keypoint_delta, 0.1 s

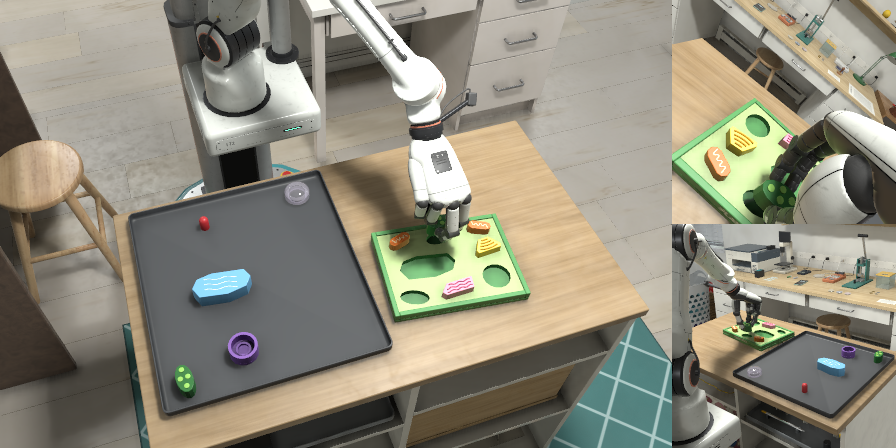R 221 1097 871, -2 100 0, 34 0 -94, 25, tips 21 43 177, 34 89 178, 8 90 178, -14 61 80, -31 60 72. Base. Camera 2040, 0 79 62, 100 0 0

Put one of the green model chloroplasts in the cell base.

R501503500508501486499501514t501509498i499495499m501496499r500500500l501500500
